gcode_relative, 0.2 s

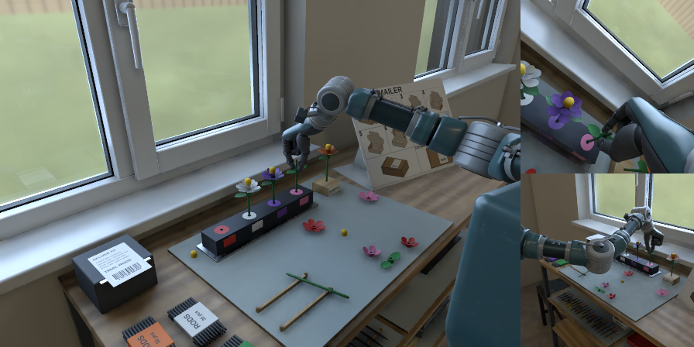R 719 -101 931, -2 -1 -100, 95 31 -2, 2, tips 16 35 124, 16 58 126, 6 44 68, -10 42 60, -22 40 54. Base. Camera -43 375 1329, 82 -40 -42, -45 -89 -3

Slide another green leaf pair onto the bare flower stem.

G91 G1 X0.0 Y0.0 Z0.0 A0.0 B0.0 C0.0 S2.1
M100 (thumb) 0.0 -4.1 1.0
M100 (index) -0.1 4.1 1.0
